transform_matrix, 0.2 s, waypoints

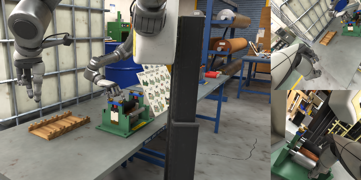R 231 -191 132, -35 21 -91, -76 51 40, 67, tips 10 -5 134, 16 109 135, 6 47 80, -11 44 71. L 404 447 347, 0 0 -100, -57 82 0, 32, tips 15 -27 134, 25 -74 136, 7 -75 135, -11 -44 71. Base. Camera 110 1078 539, 1 -97 -26, -100 -1 2
right matrix: -0.550 -0.760 -0.347 0.231 -0.835 0.509 0.209 -0.191 0.018 0.405 -0.914 0.132; gripper: 0.067; thumb: 0.010 -0.005 0.134; index: 0.016 0.109 0.135; middle: 0.006 0.047 0.080; ring: -0.011 0.044 0.071
left matrix: -0.819 -0.574 0.000 0.404 -0.574 0.819 0.001 0.447 -0.001 0.000 -1.000 0.347; gripper: 0.032; thumb: 0.015 -0.027 0.134; index: 0.025 -0.074 0.136; middle: 0.007 -0.075 0.135; ring: -0.011 -0.044 0.071
base: 0.000 0.000 0.000

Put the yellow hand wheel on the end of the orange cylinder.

right matrix: -0.581 -0.718 -0.384 0.235 -0.801 0.588 0.112 -0.205 0.146 0.373 -0.916 0.134; gripper: 0.055; thumb: 0.011 0.003 0.134; index: 0.016 0.099 0.135; middle: 0.006 0.047 0.081; ring: -0.011 0.043 0.070
left matrix: -0.819 -0.574 0.000 0.404 -0.574 0.819 0.000 0.446 0.000 0.000 -1.000 0.347; index: 0.025 -0.075 0.135; middle: 0.007 -0.075 0.136; ring: -0.010 -0.043 0.071
